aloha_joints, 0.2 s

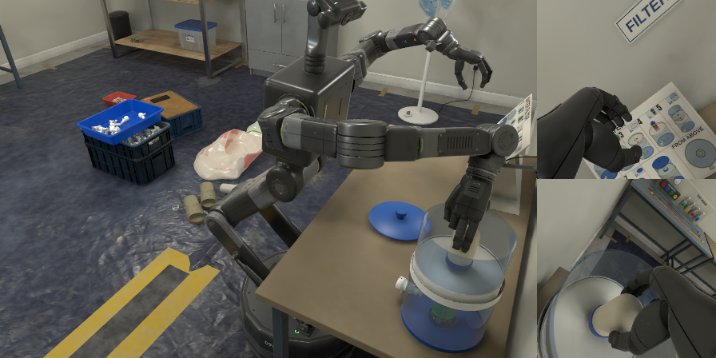R joints 116 30 -112 80 -94 111 -43, 540 -272 279, 0 0 -100, -8 -100 0, 51, tips 15 12 124, 23 78 125, 7 78 125, -10 43 56, -22 42 51. L joints 110 98 -77 130 -105 64 -144, 413 391 376, 35 -1 -94, -94 0 -35, 38, tips 15 -21 124, 21 -73 125, 4 -74 125, -12 -73 122, -28 -76 109. Torso joints 249. Base. Camera 558 -1103 940, -45 70 -56, 85 52 -3
[1.916, 1.706, -1.352, 2.265, -1.836, 1.119, -2.511, 0.39, 0.015, -0.021, 0.124, 0.021, -0.073, 0.125, 0.004, -0.074, 0.125, -0.012, -0.073, 0.122, -0.028, -0.076, 0.109, 2.019, 0.521, -1.948, 1.404, -1.648, 1.943, -0.743, 0.53, 0.015, 0.012, 0.124, 0.023, 0.078, 0.125, 0.007, 0.078, 0.125, -0.010, 0.043, 0.056, -0.022, 0.042, 0.051, 0.249, 0.000, 0.000, 0.000]

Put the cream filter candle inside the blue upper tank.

[1.912, 1.707, -1.357, 2.266, -1.840, 1.115, -2.509, 0.39, 0.015, -0.021, 0.124, 0.021, -0.073, 0.125, 0.004, -0.074, 0.125, -0.012, -0.073, 0.121, -0.028, -0.076, 0.109, 2.133, 0.613, -2.062, 1.620, -1.738, 1.698, -1.043, 0.60, 0.015, 0.009, 0.124, 0.023, 0.082, 0.125, 0.007, 0.083, 0.125, -0.010, 0.042, 0.059, -0.021, 0.040, 0.053, 0.250, 0.000, 0.000, 0.000]
